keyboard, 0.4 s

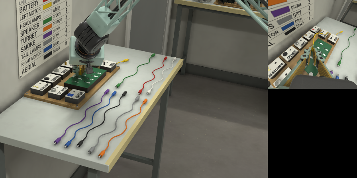R -155 730 1612, -16 69 71, 98 4 18, 10. Camera 1577, 3 44 90, 100 -8 0

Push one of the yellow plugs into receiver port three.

> d1 r17 s4 l2 z15
